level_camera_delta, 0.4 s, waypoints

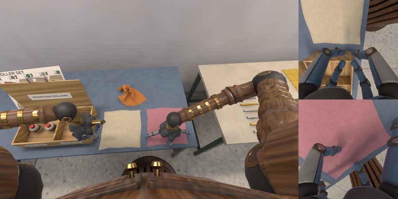R 128 896 250, 0 100 0, 7 0 -100, 65, tips 0 -42 179, 146 0 158, 0 42 178, -146 0 157. L -341 765 233, 1 100 0, 75 -1 -66, 33, tips 0 27 179, 27 0 179, 0 -26 178, -27 0 179. Base. Camera 923, 0 86 52, 100 0 0

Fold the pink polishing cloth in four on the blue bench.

R500510500501501500501t500500500i501500499m500500500r500500500 L500500500500500500501t500500500i500500500m500499499r500500500 B500500500
